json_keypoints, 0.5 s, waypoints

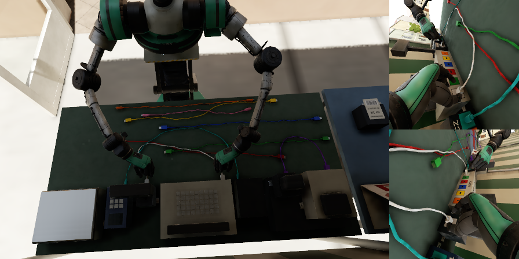R 633 -146 61, 64 -1 -77, 2 100 0, 18, tips 15 24 124, 15 71 126, 6 43 74, -10 41 66, -22 39 60. L 636 207 66, 60 -3 -80, 2 100 -2, 19, tips 15 -23 125, 15 -70 126, 6 -43 74, -10 -41 66, -21 -39 59. Base. Camera 844 82 1099, -37 1 -93, 7 100 -2
{"right": {"points": [556.5, -144.8, 153.2, 633.0, -164.7, 60.9, 633.6, -126.8, 61.0], "thumb": [15.5, 24.0, 124.2], "index": [15.2, 70.5, 125.9], "middle": [6.2, 43.3, 73.9], "ring": [-9.6, 40.6, 65.7], "little": [-21.6, 39.0, 59.8]}, "left": {"points": [563.7, 210.3, 161.5, 636.1, 226.2, 65.3, 635.4, 187.7, 66.1], "thumb": [15.0, -23.2, 124.5], "index": [14.8, -70.3, 125.9], "middle": [6.1, -43.2, 74.0], "ring": [-9.9, -40.6, 66.2], "little": [-21.3, -39.0, 59.4]}, "base": [0.0, 0.0, 0.000]}

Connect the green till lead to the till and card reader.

{"right": {"points": [518.0, -123.2, 178.3, 587.0, -161.5, 86.0, 596.8, -125.2, 85.9], "thumb": [15.4, 24.2, 124.2], "index": [15.1, 70.1, 125.8], "middle": [6.1, 43.3, 74.0], "little": [-21.5, 39.0, 59.9]}, "left": {"points": [496.7, 244.1, 197.7, 561.8, 280.5, 101.8, 571.8, 243.3, 102.2], "thumb": [15.3, -23.4, 124.1], "index": [14.6, -69.7, 125.8], "middle": [6.2, -43.6, 73.4], "ring": [-10.0, -40.6, 66.2], "little": [-20.7, -39.1, 59.5]}, "base": [-0.1, 0.0, 0.000]}
